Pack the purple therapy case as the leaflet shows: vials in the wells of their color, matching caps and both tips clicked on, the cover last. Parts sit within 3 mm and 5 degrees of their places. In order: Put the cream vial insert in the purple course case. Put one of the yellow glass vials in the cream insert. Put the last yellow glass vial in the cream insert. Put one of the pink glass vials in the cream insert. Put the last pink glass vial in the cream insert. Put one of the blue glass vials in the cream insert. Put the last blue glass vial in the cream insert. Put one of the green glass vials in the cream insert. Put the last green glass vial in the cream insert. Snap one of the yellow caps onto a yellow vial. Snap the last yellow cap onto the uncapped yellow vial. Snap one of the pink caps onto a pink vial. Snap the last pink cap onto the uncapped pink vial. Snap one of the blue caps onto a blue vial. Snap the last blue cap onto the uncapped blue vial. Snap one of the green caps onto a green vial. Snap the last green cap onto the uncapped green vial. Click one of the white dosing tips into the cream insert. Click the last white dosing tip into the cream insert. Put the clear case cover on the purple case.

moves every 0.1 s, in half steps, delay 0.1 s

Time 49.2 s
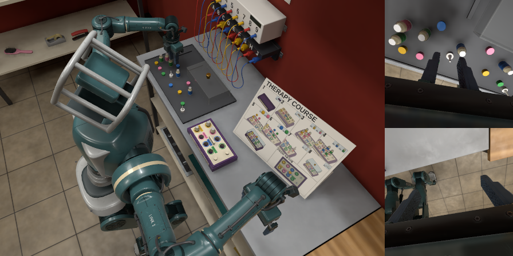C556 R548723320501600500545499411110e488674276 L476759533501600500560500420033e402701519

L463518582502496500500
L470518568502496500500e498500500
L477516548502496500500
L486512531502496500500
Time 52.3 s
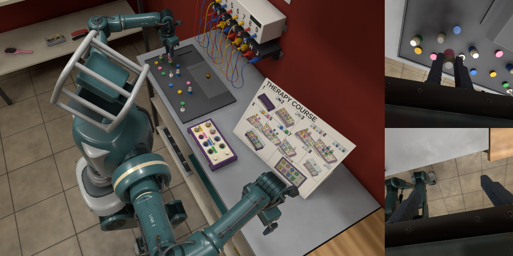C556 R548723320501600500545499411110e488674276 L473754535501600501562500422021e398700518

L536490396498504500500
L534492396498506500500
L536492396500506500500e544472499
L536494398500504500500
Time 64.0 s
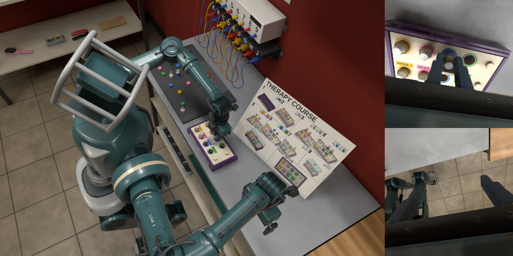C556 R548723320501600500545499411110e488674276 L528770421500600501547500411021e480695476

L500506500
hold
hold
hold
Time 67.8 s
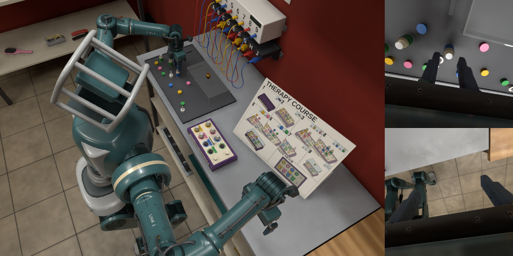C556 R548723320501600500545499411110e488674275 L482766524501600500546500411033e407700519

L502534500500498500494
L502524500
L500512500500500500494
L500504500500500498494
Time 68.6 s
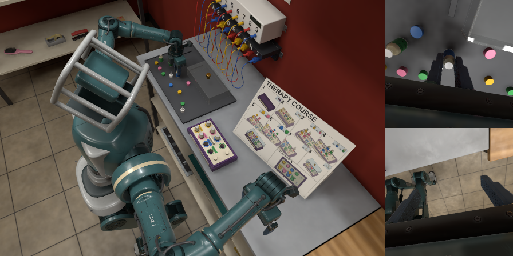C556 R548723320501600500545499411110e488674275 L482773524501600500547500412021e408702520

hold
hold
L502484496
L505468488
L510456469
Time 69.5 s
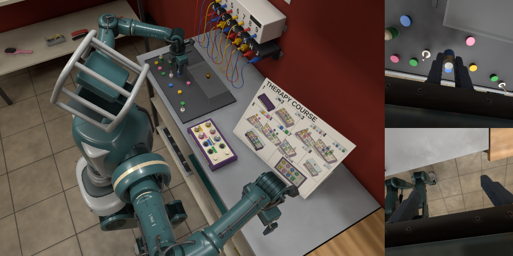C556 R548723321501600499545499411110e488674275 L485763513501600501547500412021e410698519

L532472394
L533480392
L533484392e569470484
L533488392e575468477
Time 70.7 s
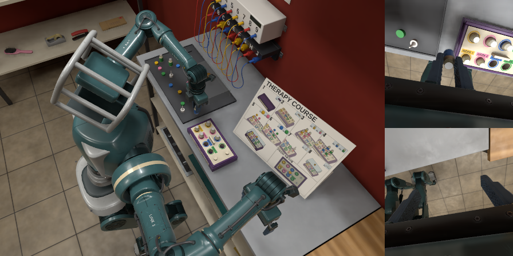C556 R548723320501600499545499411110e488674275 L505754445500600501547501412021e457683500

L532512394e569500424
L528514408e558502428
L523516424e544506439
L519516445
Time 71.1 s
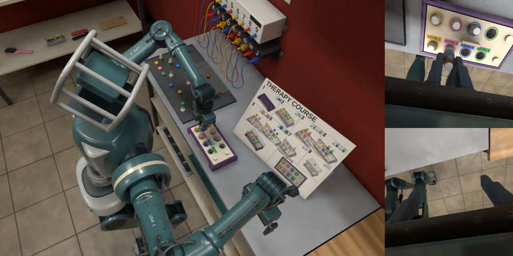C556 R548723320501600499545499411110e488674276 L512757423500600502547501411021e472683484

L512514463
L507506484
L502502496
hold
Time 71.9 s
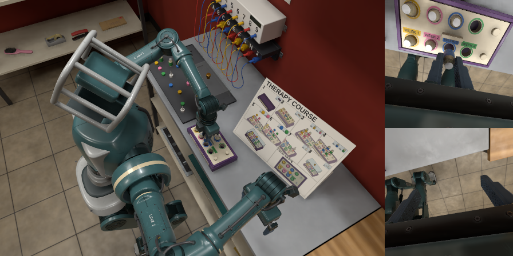C556 R548723320501600500545499411110e488674275 L515761414500600501547501412021e477686476

L500530500
L500524500
L500520500
L500522500
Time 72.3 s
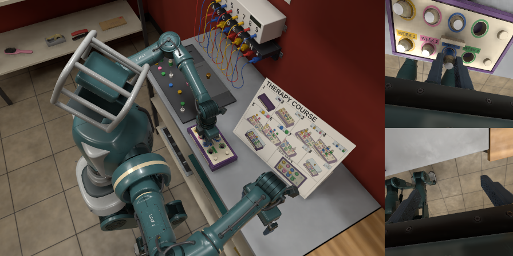C556 R548723320501600500545499411110e488674275 L515767414500600501547501411021e479689476

L500526500
L500522500
L500514500500500500512
L500506500
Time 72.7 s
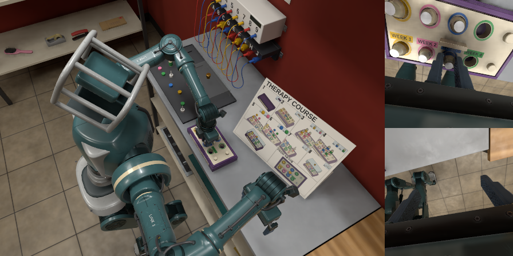C556 R548723320501600500545499411110e488674275 L515772414500600501546501411021e479692476

hold
hold
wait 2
L500484500
L500468502
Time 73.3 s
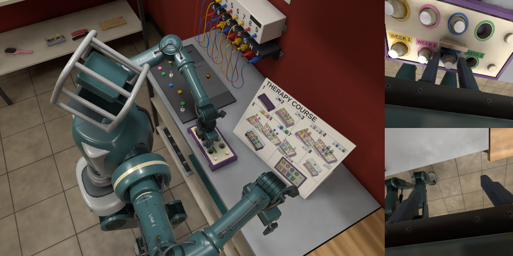C556 R548723320501600500545499411110e488674275 L515772414500600501546501411033e480692476

L497452512
L491446525
L481452555500498500500e461466546
L471466582
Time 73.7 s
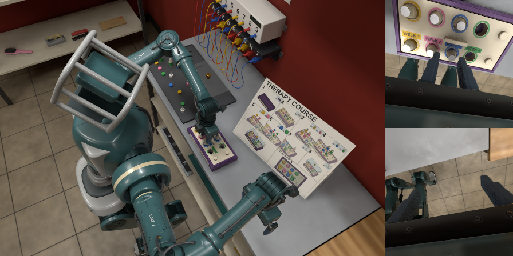C556 R548723320501600500545499411110e488674275 L514763417501600501547501411033e477688479

L466478598
L466486600500498500500
L466490600
L466492600e422498565
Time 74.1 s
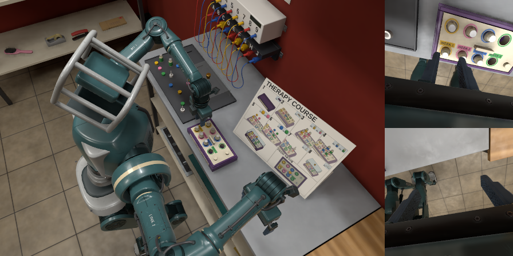C556 R548723320501600500545499411110e488674275 L507758436501600501548500412033e463684494

L466494602500498502500e419502559
L466496600e417508555
L466498600e417514549
L464500600502498500500e416516541
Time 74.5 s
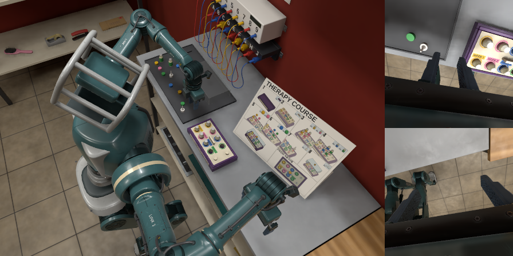C556 R548723320501600500545499411110e488674275 L500756457501600500549500413033e446685508

L464502600e416518535
L466502602e418520529
L468502602500498500500e421522523
L466504602e425526519
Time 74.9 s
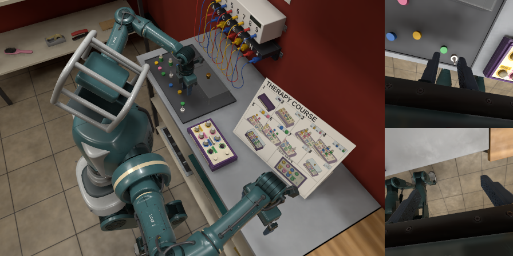C556 R548723320501600500545499411110e488674275 L493756479501600500549500413033e428689515

L466504600e433522512
L466506600502498502500
L466508600
L466510600500498500500
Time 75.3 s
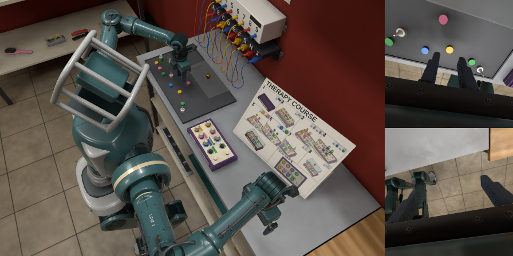C556 R548723320501600500545499411110e488674275 L486757500501600500551500414033e413694518

L464512600500498500500
L466512600
L466514600
L468518596502498500500e482510499
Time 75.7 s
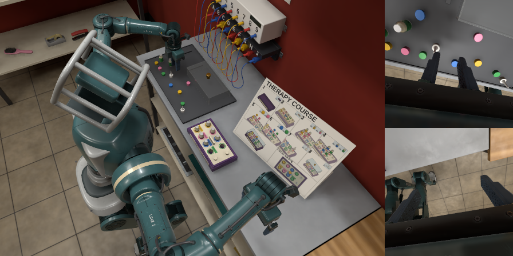C556 R548723320501600500545499411110e488674275 L479759521501600500551499414033e403699519

L471520586e488504499
L476518570500498500500
L483516551
L490514533
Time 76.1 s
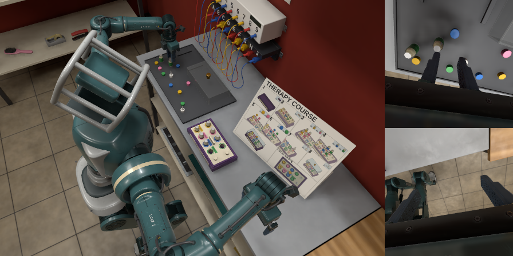C556 R548723320501600500545499411110e488674275 L473763540501600500552499415033e400701519

L495508516502500500500
hold
hold
hold
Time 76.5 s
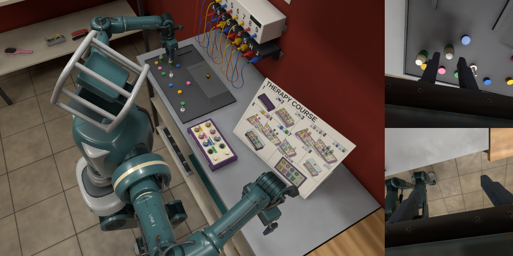C556 R548723320501600500545499411110e488674276 L472765544501600500553500415033e400702519

L500514500
L500528500
L500538500
L502534500500500500494
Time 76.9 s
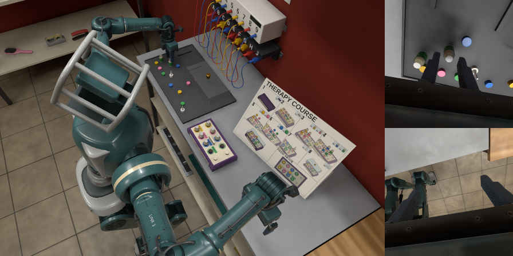C556 R548723320501600500545499411110e488674276 L472769544501600501553500415033e400702519

L502524500
L500512500500500500494
hold
L498502500500500500494
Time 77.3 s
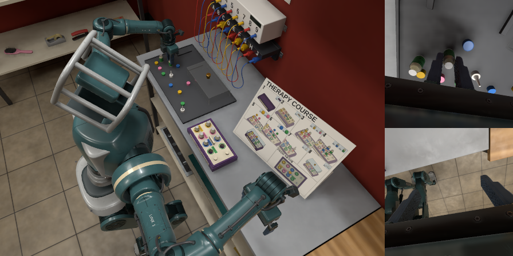C556 R548723320501600500545499411110e488674276 L472773544501600501553500415022e402703519

L500502500
L500502500500500500494
L500500500
L502486496
L504470492
L513452475
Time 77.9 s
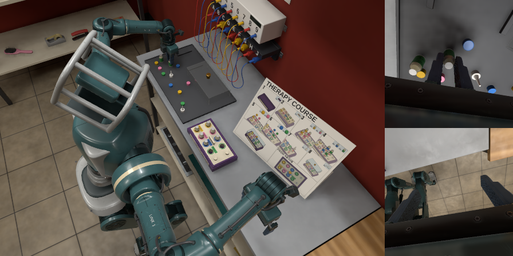C556 R548723320501600500545499411110e488674276 L472772544501600500553500415020e401703519

L519444457
L530444436500502500500
L539450417e518472499
L544458407
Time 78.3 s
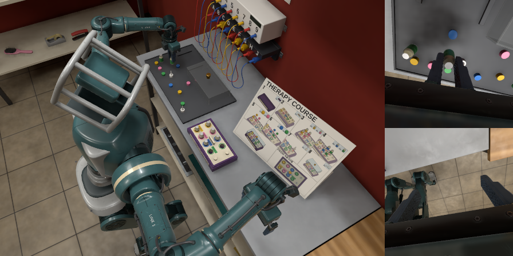C556 R548723320501600500545499411110e488674276 L476761535501600501552500415020e401701519

L546466403
L546474401498502500500
L546478399
L548482399500502500500
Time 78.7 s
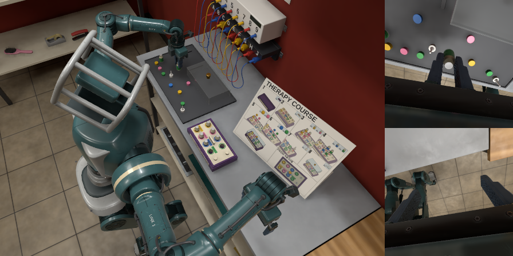C556 R548723320501600499545499411110e488674276 L485754515501600501552500414020e409695519

L548486399500502500500e567466488
L548488399
L546490399498502500500
L548494399
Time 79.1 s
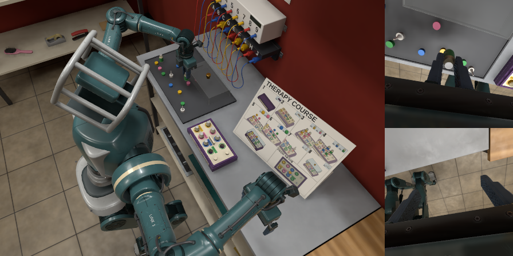C556 R548723320501600500545499411110e488674276 L495751494500600501551501414020e423689516

L548496399
L548496399500502500500e582476463
L548498399e583476455
L548500399
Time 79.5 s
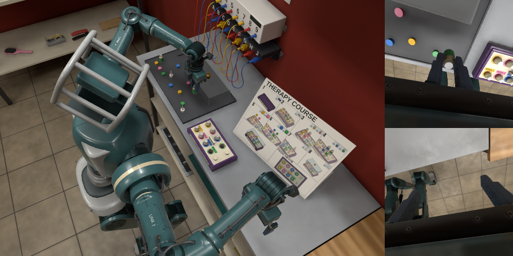C556 R548723320501600499545499411110e488674276 L505750472500600501550501413020e440685510

L548504399
L548506399500502498500
L548508399e576496433
L548510399e572498427
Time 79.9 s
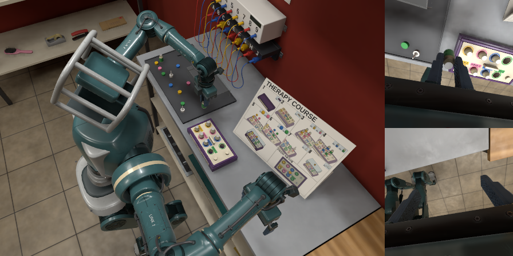C556 R548723320501600499545499411110e488674276 L515750450500600501549501413020e458682498

L548512399498502500500e567504424
L546516399
L544520403500502498500
L539522415500502498500
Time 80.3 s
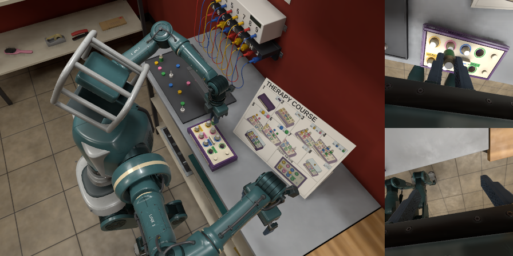C556 R548723320501600499545499411110e488674275 L524753429500600501548501412020e473683482

L534522430
L525520450
L516516467
L507508486
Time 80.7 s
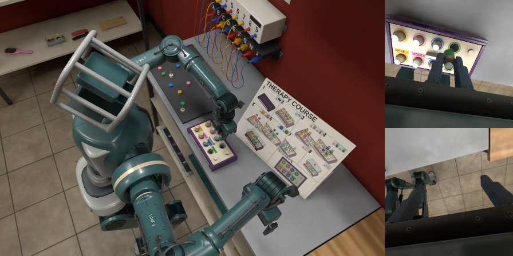C556 R548723320501600499545499411110e488674275 L532758413500600501547501412020e482688468

L502504496
hold
L500500500500502500500
hold
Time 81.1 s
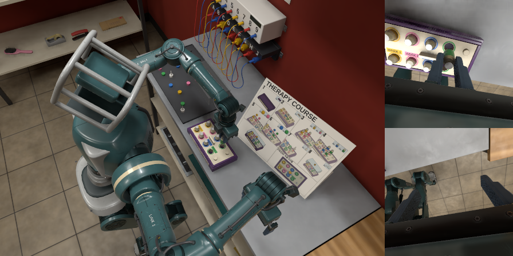C556 R548723320501600500545499411110e488674275 L532759412501600501547500412020e483689466

hold
L500514502
L500528502
L500534500
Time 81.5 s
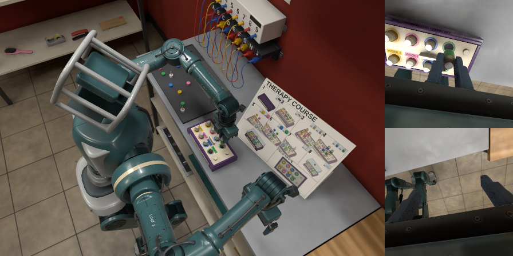C556 R548723320501600500545499411110e488674275 L533760412501600501546501411020e483690466

L500528498
L500524500
L500520500
L500524500
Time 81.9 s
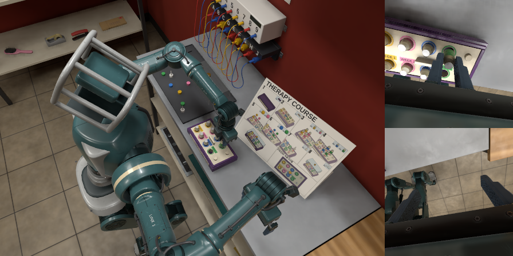C556 R548723320501600500545499411110e488674275 L533766412501600501546501411020e484693466

L500526500
L500522500
L502514500500500500513
hold
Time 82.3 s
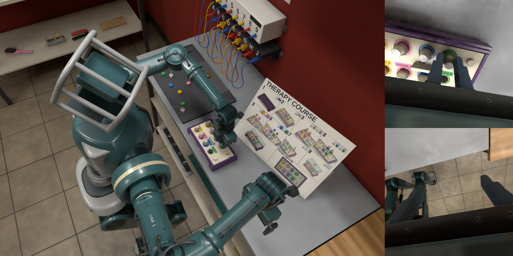C556 R548723320501600500545499411110e488674275 L533771412501600501546500411020e484696466

L500502500
hold
hold
hold
L500484500
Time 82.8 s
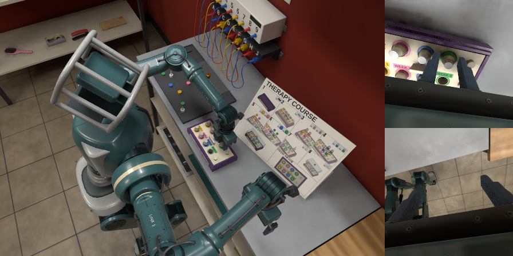C556 R548723320501600500545499411110e488674275 L533772412501600501546500411033e485696466

L498468502
L495450508500498500500e489466511
L487442523e481458523
L473448552500496500500
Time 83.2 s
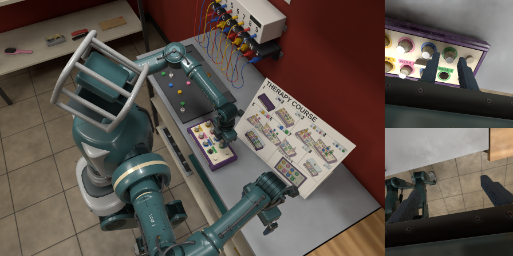C556 R548723320501600500545499411110e488674275 L532766412501600501547501412033e483692467

L461464577
L451476591500496500500
L450484593500496500500
L450488593e437484578
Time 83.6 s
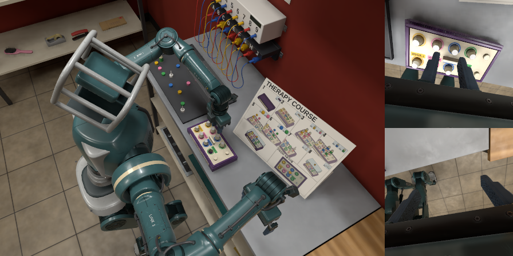C556 R548723320501600500545499411110e488674275 L525757426501600501549500413033e475685481

L450490593500496502500e432486572
L450492593500496502500e428492569
L450496595500496502500e426498565
L450498595500496500500
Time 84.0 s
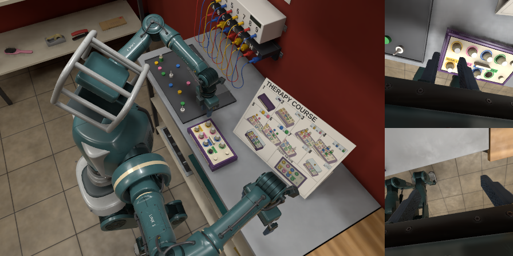C556 R548723320501600500545499411110e488674275 L514755446501600500551500414033e460683497

L450498595502496500500
L450498593502496502500
L450500593500496502500
L450502595500496500500e412514537
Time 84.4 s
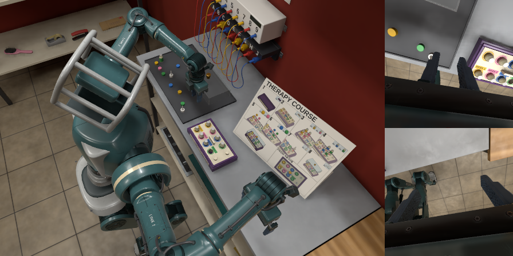C556 R548723320501600500545499411110e488674275 L504754466501600501554500416033e443685509

L450502595500496500500e414514529
L450502593502496502500
L450504593502496502500
L450504595500496500500
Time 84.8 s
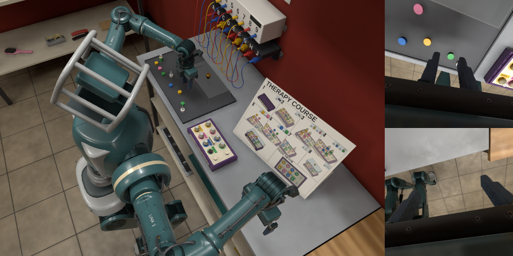C556 R548723320501600500545499411110e488674275 L493755486501600500556500417033e424689516

L450506595500496500500
L450508593e432524504
L450508593502496502500e438524502
L452508593502496500500e446526499
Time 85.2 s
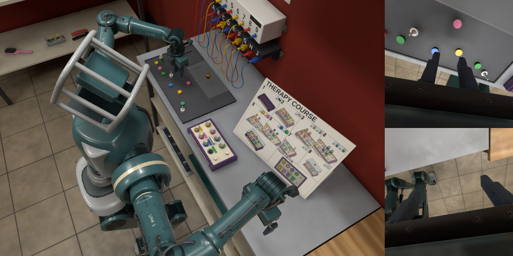C556 R548723320501600500545499411110e488674275 L482756506501600500558499419033e408695519

L450512593500496500500e452526497
L450514593500496500500e456522495
L452514593502496500500
L452516593502496500500
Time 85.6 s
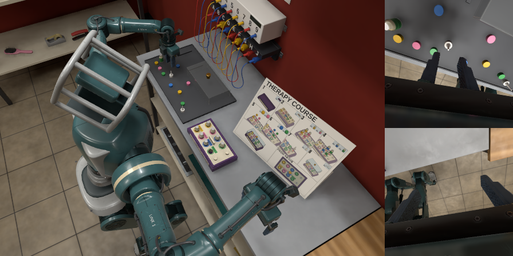C556 R548723320501600500545499411110e488674275 L472758526501600500560499420033e396700518

L451518591500496502500
L457520579500496502500
L466520564502496500500
L475518548502496500500
